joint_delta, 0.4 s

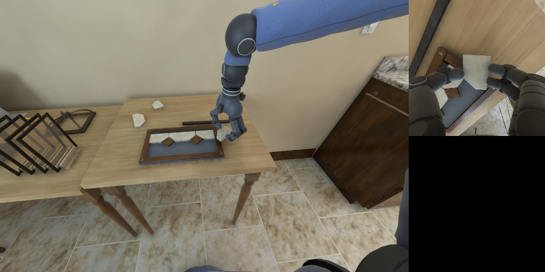R joints 127 37 -117 128 -69 19 -34, 607 -152 58, 4 2 -100, -85 -53 -4, 45, tips 0 -36 160, 15 31 161, -15 31 160. Torso joints 483. Base. Head -6 43. Camera 138 -14 484, 73 -8 -68, -11 -99 0

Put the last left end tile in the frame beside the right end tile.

R476427542519504471880485t500507497i500494498m500494498
